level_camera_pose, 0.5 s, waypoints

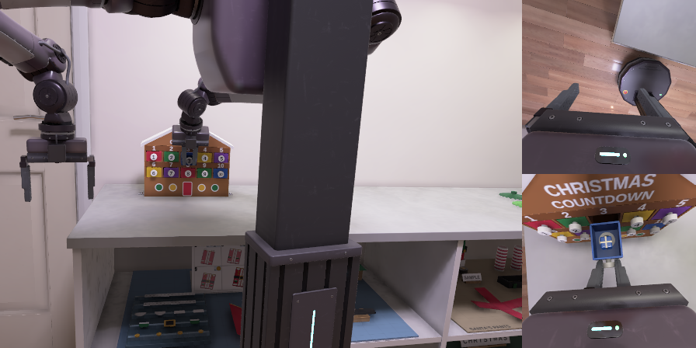R -218 228 1286, -10 89 44, 98 0 21, 20. L -419 240 845, 0 100 0, 93 0 37, 110. Base. Camera 372, 1 20 98, 100 -6 0
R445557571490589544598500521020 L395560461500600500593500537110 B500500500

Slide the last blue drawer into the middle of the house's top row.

R445557575490589544598501520012
